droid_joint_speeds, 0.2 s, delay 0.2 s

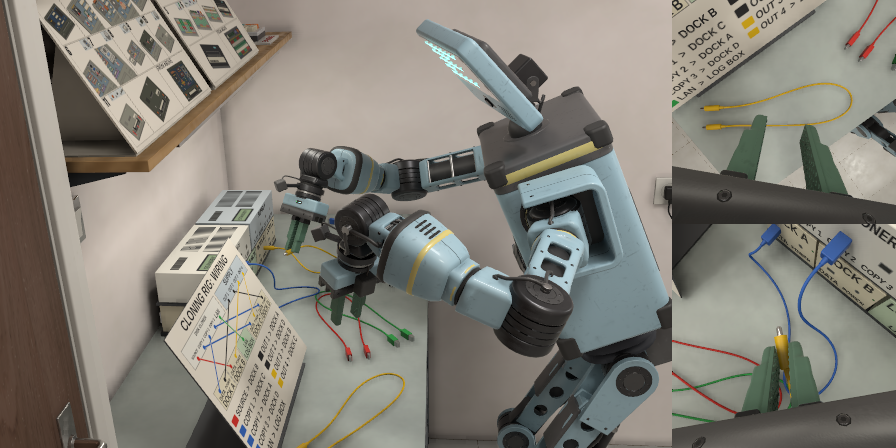R joints 90 20 -52 83 65 -85 -4, 622 -63 147, 29 39 -87, 80 -60 0, 11. L joints 95 80 -52 111 99 -93 -16, 440 407 224, 19 -22 -96, -75 -67 0, 33. Torso joints 439. Base. Camera 277 1650 900, 13 -92 -37, -99 -12 -5

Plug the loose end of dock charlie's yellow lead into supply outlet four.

[-0.02, 0.38, 0.17, 0.11, -0.07, -0.14, 0.34, 0.93, 0.00, 0.00, 0.00, 0.00, 0.00, 0.00, 0.00, 0.70, 0.000, 0.000, 0.000, 0.00]
